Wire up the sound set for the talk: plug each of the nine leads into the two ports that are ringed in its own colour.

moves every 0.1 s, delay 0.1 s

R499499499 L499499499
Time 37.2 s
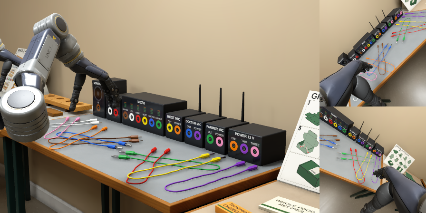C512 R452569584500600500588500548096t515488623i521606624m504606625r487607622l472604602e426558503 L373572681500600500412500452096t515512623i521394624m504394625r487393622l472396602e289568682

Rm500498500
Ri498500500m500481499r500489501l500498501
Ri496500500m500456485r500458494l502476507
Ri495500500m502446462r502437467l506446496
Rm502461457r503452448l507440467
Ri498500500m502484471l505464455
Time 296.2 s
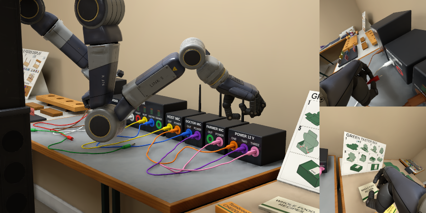C512 R555577567516597518599485492012t517528606i517566607m506543574r490540566l479539560e461579571 L433615770511598519564508423000t518464606i518443609m507455563r490457556l478458551e447555662

hold
hold
hold
L503502503
L507504506500501500500
L512507510
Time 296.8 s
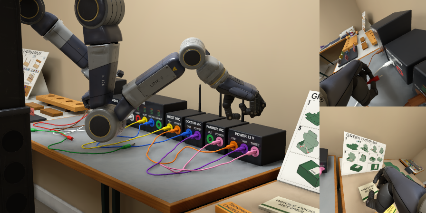C512 R555577567516597518599485492012t517528606i517566607m506543574r490540566l479539560e461579571 L434616771511598519563508423000t518464606i518443609m507455563r490457556l478458551e447555663

L516510513500501500500
L516509513
L513506511501501501500
L509503507
L505501504
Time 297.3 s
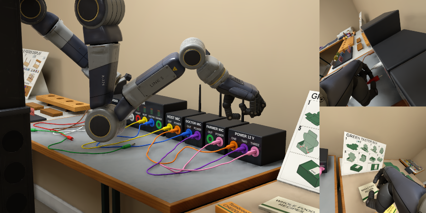C512 R555577568516597518599485492012t517528606i517566607m506543574r490540566l479539560e461579571 L442620777510598519562509422000t518464606i518443609m507455563r490457556l478458551e446555670

L504499503500500499500
L504499503
L505499503500498499500
L505499503500495500500
L506499503500493500500
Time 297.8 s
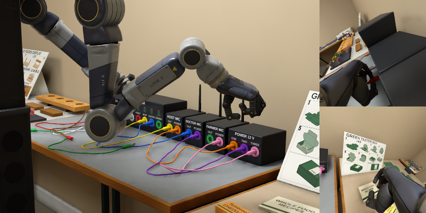C512 R555577567516597518599485492012t517528606i517566607m506543574r490540566l479539560e461579571 L445620779511598519564508423000t518464606i518443609m507455563r490457556l478458551e446554673

L507499504501492499500
L507500504501491499500
L508499504501492499500
L510499505500493499500
L511499506500494499500
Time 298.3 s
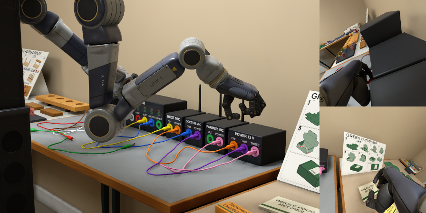C512 R554577567516597519599485492012t517528606i517566607m506543574r490540566l479539560e462579571 L447620780508597522575508434000t515464606i518442609m507455563r490457556l478458551e445553678

L511498506501496499500
L510498505t508476483i506526479
L510498504
hold
hold
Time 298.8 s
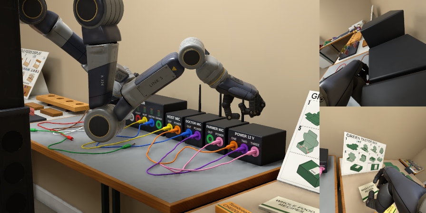C512 R554576567516597519599485492012t517528606i517566607m506543574r490540566l479539560e462579571 L448620781507597522579508439000t513463606i518442609m507455563r490457556l478458551e445552681

L510498504
L509498504
L505499502e503496501
L500499500501500500500t506481488i504521486
L500499500t502493496i501508496
Lt500501500i500499500
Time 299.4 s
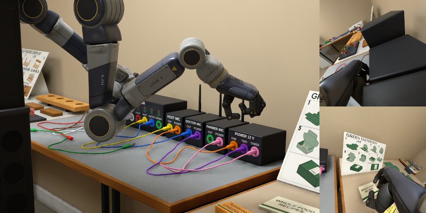C512 R555577567516597518599485492012t517528606i517566607m506543574r490540566l479539560e461579571 L447620781507597523579509440000t513464606i519442609m507455563r490457556l478458551e446551680

L501500500t500502500i500498500
Lt500503500i500497500
Lt500504501i500497499
Lt502506501i499495499m500501505r500502504l501502502
Lt503503500m500502507r500501503l500501503
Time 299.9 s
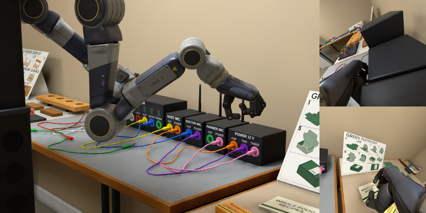C512 R555577568516597518599485492012t517528606i517566607m506543574r490540566l479539560e461579571 L448621782507597523579509439008t513469607i518437608m507456564r490458557l478459552e446551680

Lt504501500i500499500m500501507r500502506l500502506
Lm499500506r500501504
L499499499t502502500i500499500l500500502
L498496499m500499503r500500502l501500502
L497493498r500500502
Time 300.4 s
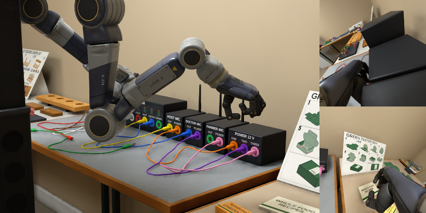C512 R555577568516597518599485492012t517528606i517566607m506543574r490540566l479539560e461579571 L447620781507597523579509439011t517472606i518434608m506457573r490460563l478460557e446551679

L494487495m500500501r500500502
L491482491500501500500r500500502l500500501
L485478486499503500500r500500502l500500501
L480478481499506500500
L477482476499513500500e507502467
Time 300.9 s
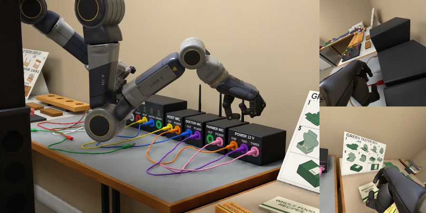C512 R555577568516597518599485492012t517528606i517566607m506543574r490540566l479539560e461579571 L441611776509597522576508436012t517472606i518434608m506457574r490460566l479461559e449552669

L476487473499520500500e504504465
L476492473500525500500
L477496475500528500500
L479497476499529500500
L481497476499531500500
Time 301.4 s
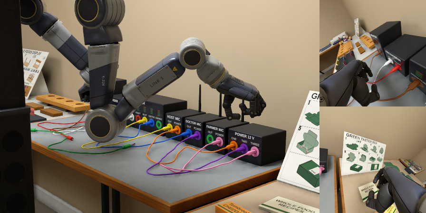C512 R555577567516597518599485492012t517528606i517566607m506543574r490540566l479539560e462579571 L430607761517597515540507409012t517473606i518434608m506457574r490460566l479461560e443560653

L482497475499533499500
L483498472499535499500
L485499470498537499500
L488499470498538500500
L490501470498537500500
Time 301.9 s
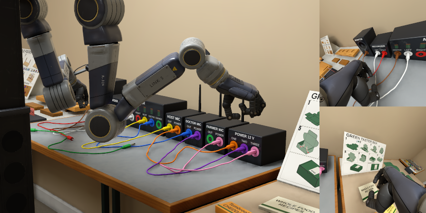C512 R554577567516597518599485492012t517528606i517566607m506543574r490540566l479539560e462579571 L421605746522598500475506403012t517473606i518434608m506457574r490460566l479461560e410577648

L490503469497535500500
L488507467497533501500
L485514463497528501500
L484519460497523500500
L484522461497517500500
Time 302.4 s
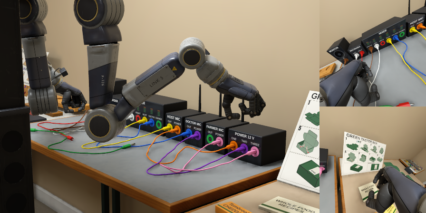C512 R555577568516597518599485492012t517528606i517566607m506543574r490540566l479539560e462579571 L414610728516598487428503431012t517473606i518434608m506457574r490460566l479461560e406578649

L485522465497512501500
L488518474497507501500
L493512483498504500500
hold
L499502497
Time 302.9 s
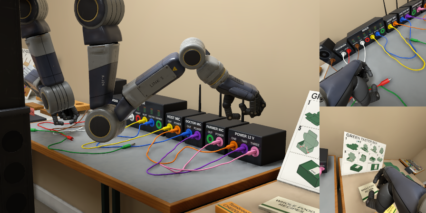C512 R555577567516597518599485492012t517528606i517566607m506543574r490540566l479539560e462579571 L409617717513598484419501441012t517473606i518434608m506457574r490460566l479461560e415575647

hold
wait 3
L500500499
hold
hold
L501503497
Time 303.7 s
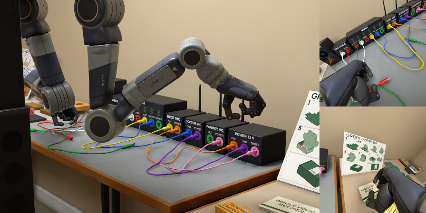C512 R555577568516597518599485492012t517528606i517566607m506543574r490540566l479539560e462579571 L409617717513598483419501441012t517473606i518434608m506457574r490460566l479461560e415575647

L504507494
L508513489500499500500
L510517486
L509518487499499501500
L506516491
